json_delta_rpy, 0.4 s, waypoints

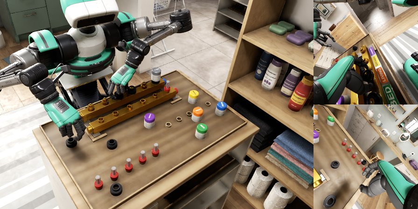R 581 -298 1022, 0 0 -100, 94 35 0, 28, tips 15 25 124, 24 68 125, 6 68 126, -10 40 66, -21 39 59. L 401 -16 943, 0 1 -100, -13 99 1, 47, tips 15 -16 124, 24 -78 126, 7 -78 126, -10 -40 66, -21 -39 59. Base. Camera 1216 -487 1707, -57 49 -66, 60 80 6

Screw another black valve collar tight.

{"right": {"position": {"x": 0.1, "y": -0.4, "z": -0.2}, "grip": 0.28, "thumb": {"thumb_x": -0.1, "thumb_y": 0.1, "thumb_z": 0.0}, "index": {"index_x": 0.0, "index_y": -0.5, "index_z": -0.1}, "middle": {"middle_x": 0.0, "middle_y": 0.1, "middle_z": 0.0}, "ring": {"ring_x": -0.1, "ring_y": 0.0, "ring_z": -0.3}, "little": {"little_x": 0.3, "little_y": 0.0, "little_z": -0.1}}, "left": {"position": {"x": -2.2, "y": -1.7, "z": 0.8}, "rotation": {"roll": 0.0, "pitch": 0.1, "yaw": 45.3}, "grip": 0.48, "thumb": {"thumb_x": 0.3, "thumb_y": -0.1, "thumb_z": 0.0}, "index": {"index_x": 0.5, "index_y": -0.3, "index_z": 0.0}, "middle": {"middle_x": 0.0, "middle_y": 0.3, "middle_z": -0.1}, "ring": {"ring_x": 0.0, "ring_y": 0.0, "ring_z": 0.2}, "little": {"little_x": -0.4, "little_y": -0.3, "little_z": -0.3}}}
